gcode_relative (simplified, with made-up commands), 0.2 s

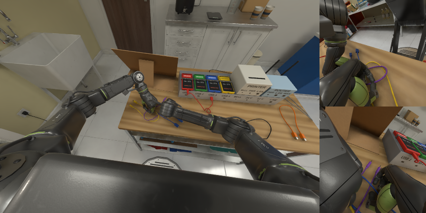R 468 16 -5, 6 18 -98, 93 -37 -1, 9, tips 17 30 106, 18 64 107, 7 43 75, -10 40 66, -21 39 59. L 425 123 13, -16 9 -98, 51 86 0, 0, tips 18 -36 106, 20 -48 108, 7 -45 64, -10 -43 57, -22 -41 52. Base. Head 7 57. Camera 93 9 603, 54 7 -84, 12 -99 0

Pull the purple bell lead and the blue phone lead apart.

T1 G91 G1 X0.0 Y0.0 Z0.0 A0.0 B0.0 C0.0 S1.7
T1 M100 (thumb) -0.1 2.7 -0.4
T1 M100 (index) 0.0 -2.5 -0.1
